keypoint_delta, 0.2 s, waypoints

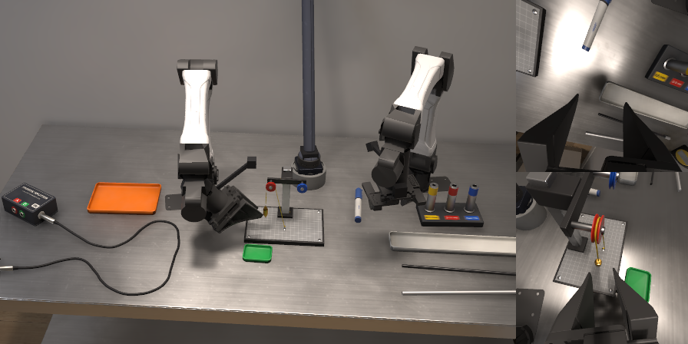R 11 1064 1374, 66 74 10, 31 -15 -94, 36. L 329 1033 1369, 6 100 0, 99 -6 14, 75. Camera 1141, 1 57 82, 100 -1 0

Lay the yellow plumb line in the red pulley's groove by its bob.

R465491487499503495499501495 L500500500
